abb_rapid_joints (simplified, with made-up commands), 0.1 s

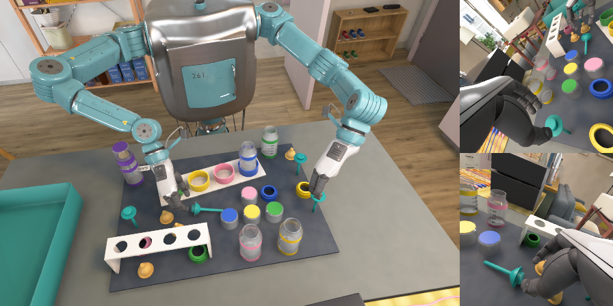R joints 111 46 -119 109 45 -46 107, 584 -174 74, 9 34 -94, 97 -23 1, 20, tips 15 23 124, 15 71 125, 6 44 74. L joints 86 22 -51 50 79 -75 -36, 685 178 139, 0 0 -100, -58 81 0, 37, tips 15 -21 124, 21 -73 125, 4 -73 125. Torso joints 236. Base. Camera 1061 -136 734, -68 14 -72, 25 97 -5
T_ROB_R: MoveAbsJ [111.0,46.0,-119.5,108.9,44.9,-46.3,107.5], v10, fine, tool0;
T_ROB_R: g_MoveTo 19.8;
T_ROB_R: Set_thumb [15.0,22.7,124.3];
T_ROB_R: Set_index [15.4,71.1,125.3];
T_ROB_R: Set_middle [6.3,43.8,74.5];
T_ROB_L: MoveAbsJ [85.9,22.5,-50.6,50.2,78.6,-74.6,-36.2], v10, fine, tool0;
T_ROB_L: g_MoveTo 36.8;
T_ROB_L: Set_thumb [14.9,-20.9,124.2];
T_ROB_L: Set_index [21.3,-72.8,125.3];
T_ROB_L: Set_middle [3.9,-72.7,125.3];
Set_torso [236.3];
Set_base [0.0,0.0,0.0];

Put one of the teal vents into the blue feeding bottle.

T_ROB_R: MoveAbsJ [108.4,43.6,-120.5,106.8,41.2,-45.3,111.1], v150, fine, tool0;
T_ROB_R: g_MoveTo 20.0;
T_ROB_R: Set_thumb [15.1,22.3,124.3];
T_ROB_R: Set_index [15.3,71.2,125.3];
T_ROB_R: Set_middle [6.3,43.8,74.6];
T_ROB_L: MoveAbsJ [85.9,22.4,-50.6,50.2,78.6,-74.6,-36.1], v10, fine, tool0;
T_ROB_L: g_MoveTo 36.4;
T_ROB_L: Set_thumb [15.1,-21.2,124.3];
T_ROB_L: Set_index [21.3,-73.1,125.5];
T_ROB_L: Set_middle [3.9,-72.6,125.3];
